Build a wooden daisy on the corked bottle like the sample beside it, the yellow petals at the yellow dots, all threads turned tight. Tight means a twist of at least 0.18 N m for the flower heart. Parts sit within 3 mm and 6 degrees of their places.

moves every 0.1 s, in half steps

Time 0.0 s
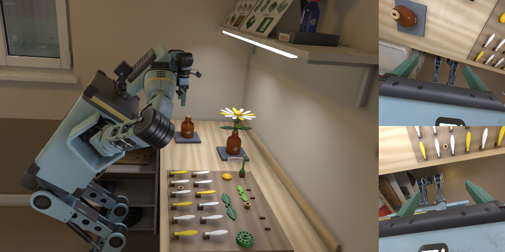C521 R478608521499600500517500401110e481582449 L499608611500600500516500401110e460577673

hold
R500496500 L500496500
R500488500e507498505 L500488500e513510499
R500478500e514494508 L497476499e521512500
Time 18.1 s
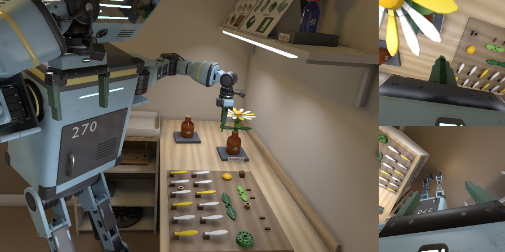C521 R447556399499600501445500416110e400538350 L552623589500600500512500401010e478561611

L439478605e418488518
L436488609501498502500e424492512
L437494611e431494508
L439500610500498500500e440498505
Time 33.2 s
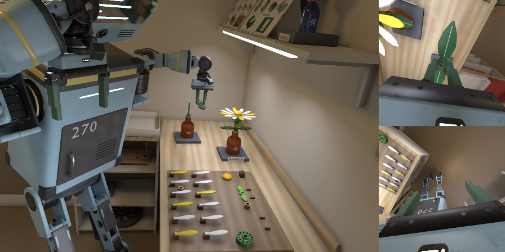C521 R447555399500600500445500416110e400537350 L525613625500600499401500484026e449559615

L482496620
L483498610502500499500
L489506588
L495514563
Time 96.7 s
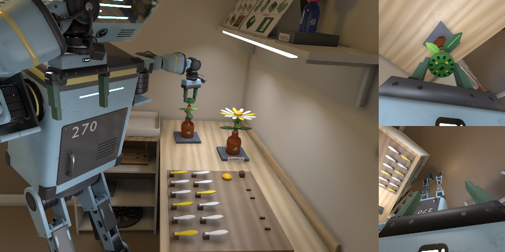C521 R447555399500600500445500416110e400537350 L512622660500600500423500436058e449563615

L500510500
hold
hold
L500498500500502500500
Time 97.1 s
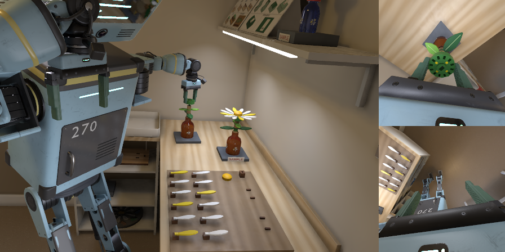C521 R447555399500600500445500416110e400537350 L512623660500600500423500436058e449563615

hold
L500500500
L500502500
L500510500
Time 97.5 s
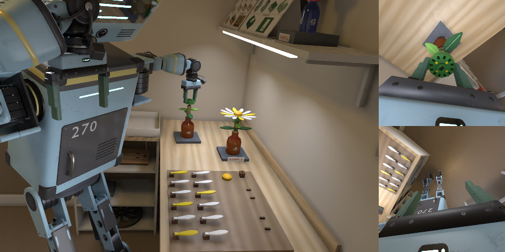C521 R447555399500600500445500416110e400537350 L512623660500600500422500437058e449563615

L500518500
L500520500
L500516500500500500510
L500510500500500500509
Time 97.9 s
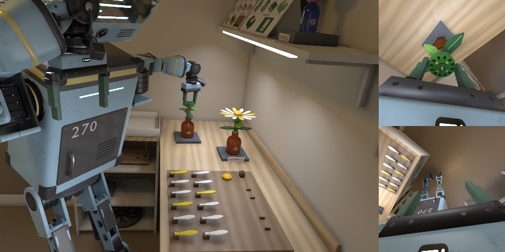C521 R447555399500600500445500416110e400537350 L512627660500600500422500437068e449565615

hold
L500500500
hold
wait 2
L500480500
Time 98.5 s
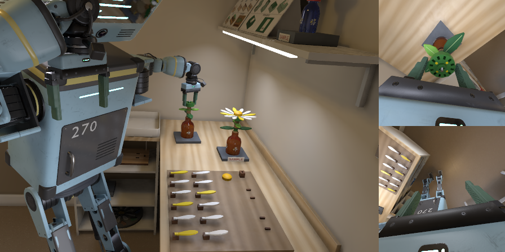C521 R447555399500600500445500416110e400537350 L512627660500600500422500437067e449565615

L501460495500498500500
L504446467500494500500
L510442438500492500500
L514456406500488500500
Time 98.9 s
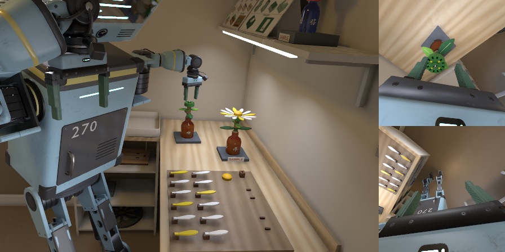C521 R447555399500600500445500416110e400537350 L513617654500600500425500434067e446560615

L518478385500484500467e466492494
L521494374500482500500
L523502373500482500500
L520510372498482501500
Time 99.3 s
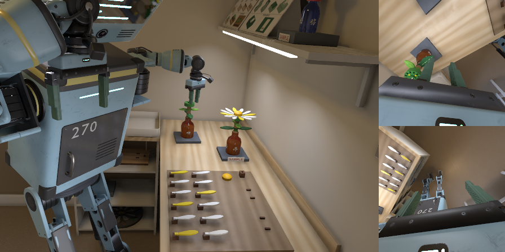C521 R447555399500600500445500416110e400537350 L517614625500600501435501424034e440558614

L520514372498482501500e511502503
L522518371498482501500e521506504
L523522373499482498500e534506506
L521526374499482498500e545506506
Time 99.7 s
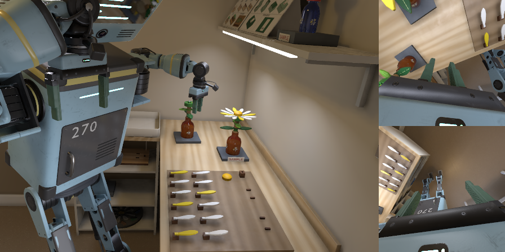C521 R447555399500600500445500416110e400538350 L521618597500600501445501416034e445558614

L519528375499482498500e554506505
L520532377498482501500e575508502
L521530378498482501500e585510499
L521532378500480500500e596510494
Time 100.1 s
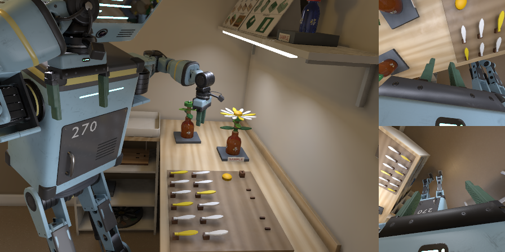C521 R447555399500600500445500416110e400537350 L525623574500600500455500411034e460560615

L520536379500480500500e606512487
L520536379499482498500e615514474
L521538378499482498500e620520464
L521538381499482498500
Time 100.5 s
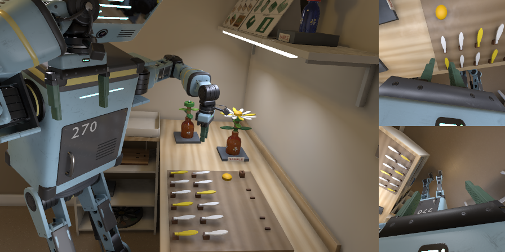C521 R447555399500600500445500416110e400538350 L529633544500600501470501405034e484563609

L521538381499482498500
L521540381500482500500
L521544381500482500500
L521544381499482498500
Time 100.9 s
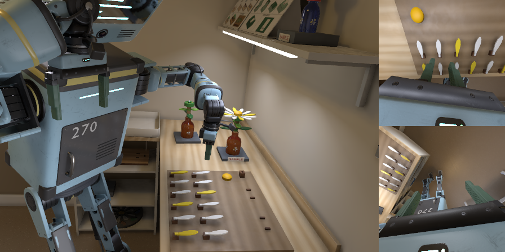C521 R447555399500600500445500416110e400537350 L533640522500600501481501402034e510569593

L521544381499482498500
L521544381499482498500e581528392
L519546382500482500500
L521546381499482498500
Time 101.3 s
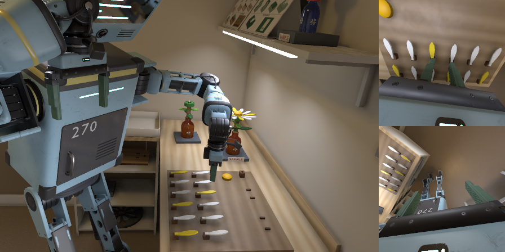C521 R447555399500600500445500416110e400537350 L537651493500600501496501400034e527575570

L519548382499484498500
L519546387499484498500
L517546395497484499500
L513546423497488499500e511528419
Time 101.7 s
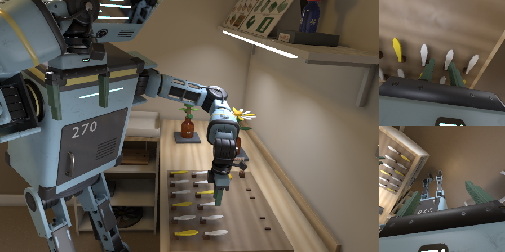C521 R447555399500600500445500416110e400537350 L540660472500600500507500400034e534584546

L509546453500494500500e503522445
L508532482e498514473
L501518495
hold
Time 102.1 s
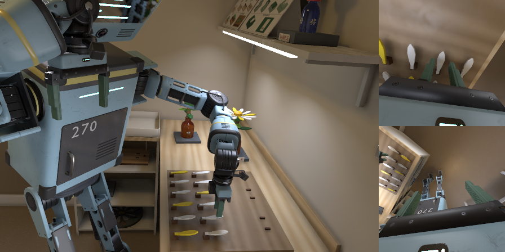C521 R447555399500600500445500416110e400537350 L541667465500600500509500400034e534587538

hold
L501500502
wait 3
L498510501
L498522501500498500500
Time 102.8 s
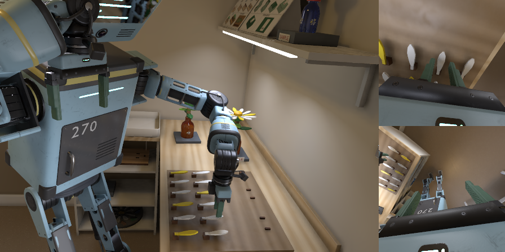C521 R447555399500600500445500416110e400537350 L541668465500600500509500400034e534588538

L498534501
L500538500
L498530501
L501516502
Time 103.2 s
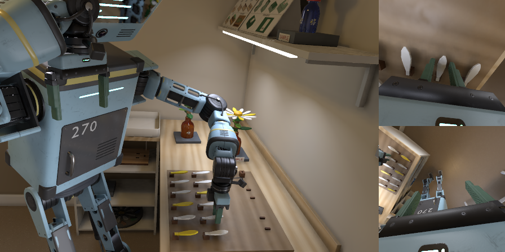C521 R447555399500600500445500416110e400537350 L540675466500600500510500401034e533591537

L500508500
hold
L500500500
L500498500500500500475
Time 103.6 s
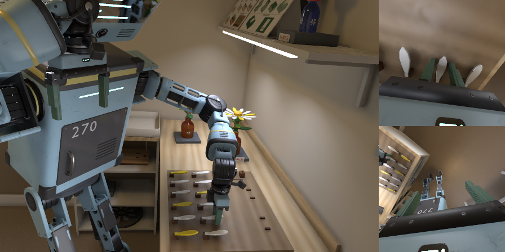C521 R447555399500600500445500416110e400537350 L540676466500600500510500401034e532592537

hold
hold
hold
hold
hold
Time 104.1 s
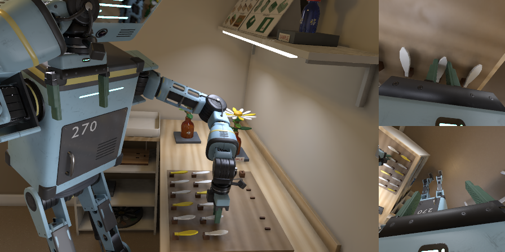C521 R447555399500600500445500416110e400537350 L540676466500600500510500401019e532592537

L501484502
L501462502
L501438506
L499422519500504500500e509456532
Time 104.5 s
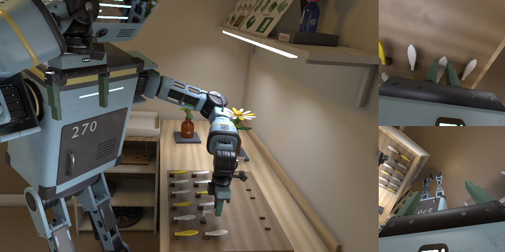C521 R447555399500600500445500416110e400537350 L541669466500600500510500401019e533589539

L497426555500510500500
L495442594500514500500
L493454618501516502500
L490460626501520502500
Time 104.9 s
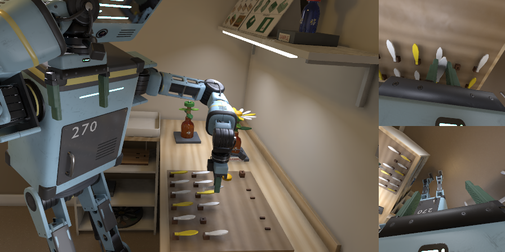C521 R447555399500600500445500416110e400537350 L540654487500600500499500400019e531580558

L492462628501520502500
L492464628500520500500
L492464628500520500500
L489464627501520502500
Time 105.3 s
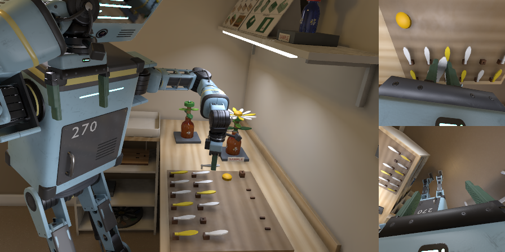C521 R447555399500600500445500416110e400537350 L538646515501600500484500401019e518572584

L490464626501520502500
L490464626501520502500
L489464627501518502500
L489464627500520500500e389478563
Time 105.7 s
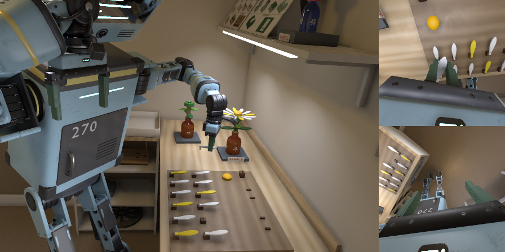C521 R447555399500600500445500416110e400537350 L537638542500600500470500405019e497565603

L487464628500520500500e387482552
L487464628500520500500e392484540
L489462627500520500500e399482529
L488468625501520502500e410486520
